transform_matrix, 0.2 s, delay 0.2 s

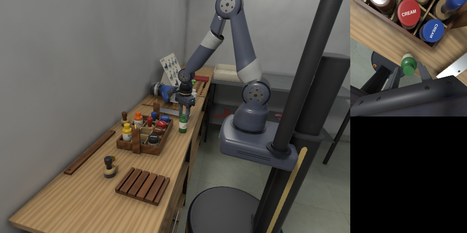R 386 -16 99, -1 0 -100, 84 -55 -1, 46. Base. Camera 121 884 564, 29 -84 -45, -93 -35 5
matrix: 0.546 0.838 -0.009 0.386 0.838 -0.546 0.001 -0.016 -0.004 -0.008 -1.000 0.099; gripper: 0.046
base: 0.000 0.000 0.000

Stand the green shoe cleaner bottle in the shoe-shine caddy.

matrix: 0.547 0.837 -0.007 0.386 0.837 -0.547 0.001 -0.016 -0.003 -0.007 -1.000 0.097; gripper: 0.006
